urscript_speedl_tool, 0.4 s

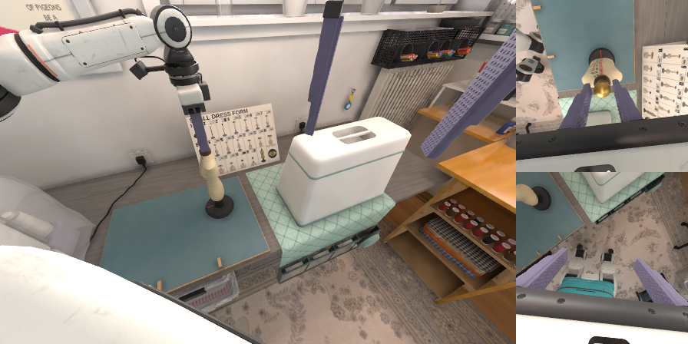R 138 117 187, 0 100 0, 94 0 -35, 128. L -162 292 419, 0 100 0, -39 0 92, 41. Base. Camera 633, 0 70 71, 100 0 0

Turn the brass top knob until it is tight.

speedl(in_tool([0.000, 0.000, 0.000, 0.00, 0.00, 0.00]), a=5) # right
rq_move(0) # right
speedl(in_tool([-0.011, -0.012, 0.003, 0.02, 0.01, -0.15]), a=5) # left
rq_move(174) # left
set_base([0.000, 0.000, 0.000])
